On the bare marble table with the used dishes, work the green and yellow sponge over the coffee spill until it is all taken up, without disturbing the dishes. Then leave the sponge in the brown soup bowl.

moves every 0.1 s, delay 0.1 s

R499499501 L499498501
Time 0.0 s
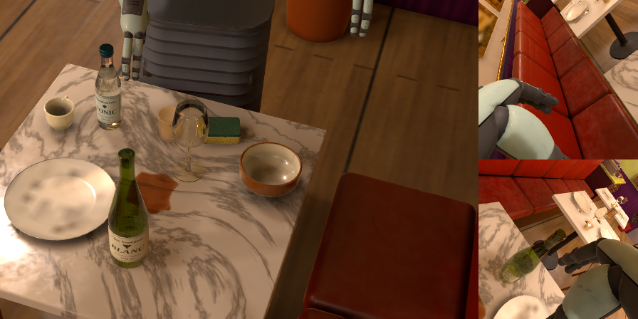C545 R473719527500600500492500400080t513490603i518589604m503590605e407657578 L565690529500600500508500600080t513510603i518411604m503410605e624675591

R499502501 L499502501
R499510500e500512495 L499510500e500507499
R499519500501500500500e498523492 L499518499501500500500e500514498
R499526499e497529490 L499525498e501521496
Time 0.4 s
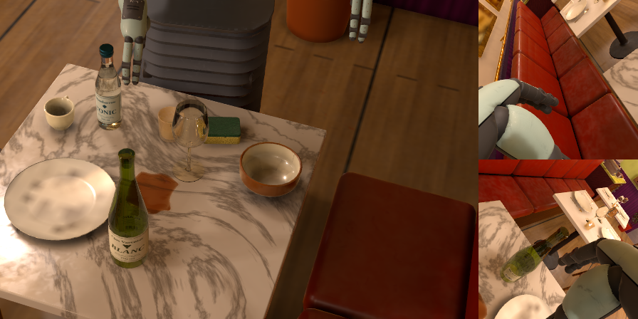C545 R473723527500600501492501400080t513490603i518589604m503590605e407659578 L565694529500600500508500600080t513510603i518411604m503410605e624676591

R500526499e497528490 L499526498e502522498
R500523501e497527491 L500523501e502523497
R499519503e496526491 L500519504e501524496
R499515503e496524492 L500515504e501522496
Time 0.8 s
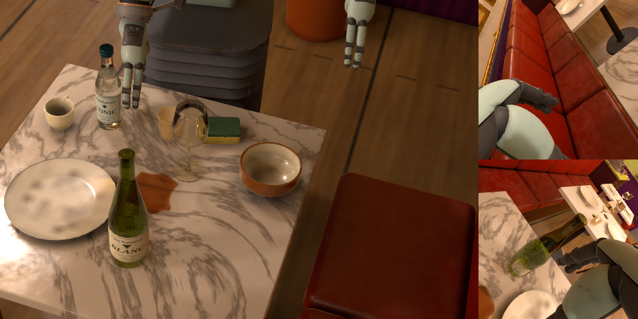C545 R473736526500600501492501400080t513490603i518589604m503590605e406671573 L565706527500600501508499600080t513510603i518411604m503410605e625686590

R500511503499500500500e497521494 L499510504499500500500e500520495
R500503503e497514496 L499503504e499515494
R500497502 L500497503
hold
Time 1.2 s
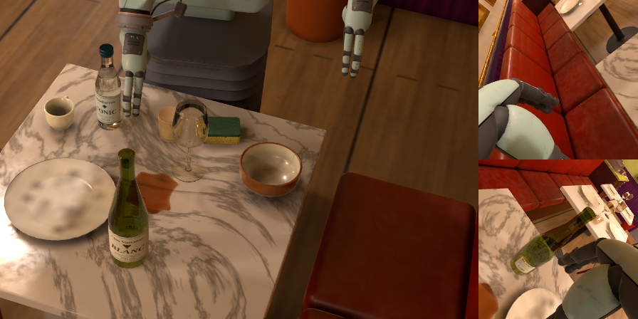C545 R473739527500600500492500400080t513490603i518589604m503590605e404680571 L565710528500600500508500600080t513510603i518411604m503410605e625694589

R499499503
hold
Rt500501500i500499500m500499500
R503500503t500505501i500495501m500495500
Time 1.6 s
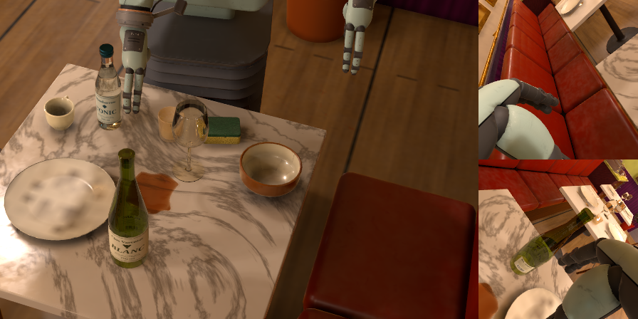C545 R473739528500600500492500400080t513490603i518589604m503590605e404680571 L565710529500600500508500600080t513510603i518411604m503410605e625694589

R509500510500499500500t500504501 L499499501
R518499519501498499500t500504501m500499500
R527498527503498499500m500498500
R532497531505498498500t500501500
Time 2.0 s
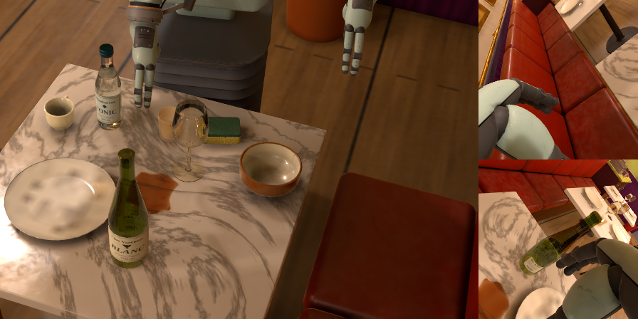C545 R479739533501600502494502400078t513494604i518584605m503586605e407679570 L565710529500600500508500600080t513510603i518411604m503410605e625694589

R535497533506498498500
R536499535506497498500
R536502535505497497500
R535508535504497498500
